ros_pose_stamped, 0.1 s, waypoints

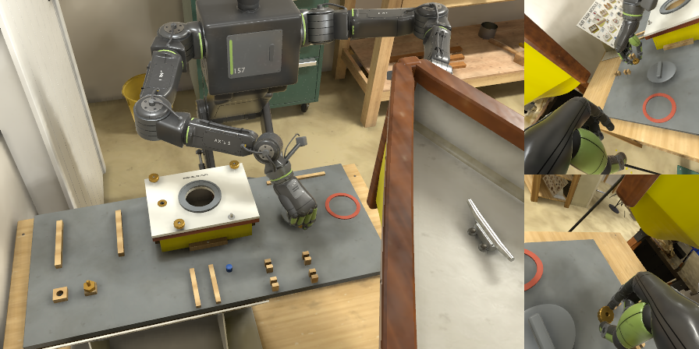R 578 5 92, 1 0 -100, 86 51 1, 10, tips 15 29 124, 15 62 125, 7 45 63, -10 42 56, -22 41 51. L 497 295 191, 1 0 -100, -68 73 -1, 22, tips 15 -21 124, 15 -73 125, 7 -43 74, -10 -40 66, -21 -39 60. Base. Camera 1373 -308 1095, -69 18 -70, 25 97 1
right_pose: {position: {x: 0.5781, y: 0.0047, z: 0.0923}, orientation: {x: 0.496, y: 0.868, z: 0.004, w: 0.006}}
right_gripper: {position: 0.0097}
right_thumb: {thumb_x: 0.0150, thumb_y: 0.0290, thumb_z: 0.1238}
right_index: {index_x: 0.0153, index_y: 0.0624, index_z: 0.1253}
right_middle: {middle_x: 0.0068, middle_y: 0.0449, middle_z: 0.0627}
right_ring: {ring_x: -0.0100, ring_y: 0.0418, ring_z: 0.0564}
right_little: {little_x: -0.0216, little_y: 0.0413, little_z: 0.0510}
left_pose: {position: {x: 0.4972, y: 0.2955, z: 0.1909}, orientation: {x: -0.368, y: 0.930, z: -0.003, w: 0.003}}
left_gripper: {position: 0.0222}
left_thumb: {thumb_x: 0.0153, thumb_y: -0.0209, thumb_z: 0.1243}
left_index: {index_x: 0.0149, index_y: -0.0731, index_z: 0.1254}
left_middle: {middle_x: 0.0067, middle_y: -0.0431, middle_z: 0.0743}
left_ring: {ring_x: -0.0097, ring_y: -0.0401, ring_z: 0.0661}
left_little: {little_x: -0.0210, little_y: -0.0394, little_z: 0.0598}
base: {forward: 0.0000, left: 0.0000, turn_left: 0.000}

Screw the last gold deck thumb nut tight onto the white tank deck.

right_pose: {position: {x: 0.5499, y: -0.0634, z: 0.1506}, orientation: {x: 0.210, y: 0.978, z: 0.000, w: -0.001}}
right_gripper: {position: 0.0000}
right_thumb: {thumb_x: 0.0168, thumb_y: 0.0441, thumb_z: 0.1191}
right_index: {index_x: 0.0181, index_y: 0.0464, index_z: 0.1193}
right_middle: {middle_x: 0.0067, middle_y: 0.0439, middle_z: 0.0641}
right_ring: {ring_x: -0.0100, ring_y: 0.0429, ring_z: 0.0558}
right_little: {little_x: -0.0211, little_y: 0.0411, little_z: 0.0510}
left_pose: {position: {x: 0.4974, y: 0.2961, z: 0.1906}, orientation: {x: -0.365, y: 0.931, z: -0.003, w: 0.006}}
left_gripper: {position: 0.0225}
left_thumb: {thumb_x: 0.0150, thumb_y: -0.0202, thumb_z: 0.1243}
left_index: {index_x: 0.0149, index_y: -0.0728, index_z: 0.1254}
left_middle: {middle_x: 0.0066, middle_y: -0.0431, middle_z: 0.0745}
left_ring: {ring_x: -0.0097, ring_y: -0.0406, ring_z: 0.0655}
left_little: {little_x: -0.0208, little_y: -0.0394, little_z: 0.0599}
base: {forward: -0.0007, left: -0.0001, turn_left: 0.000}
